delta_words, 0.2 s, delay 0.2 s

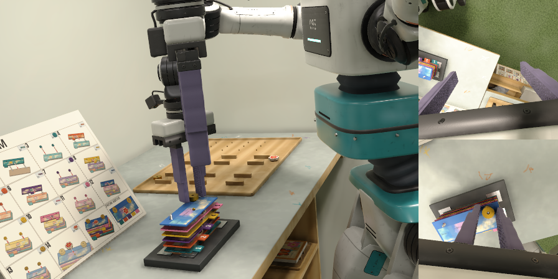R -78 368 1069, 0 100 0, 78 0 63, 33. L -37 172 704, 0 100 0, 8 0 -100, 128. Base. Camera 462, -3 23 97, 99 11 0

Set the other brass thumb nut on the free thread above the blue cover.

R left 10 up 21 away 31 tipaway 0 L right 0 B500500500
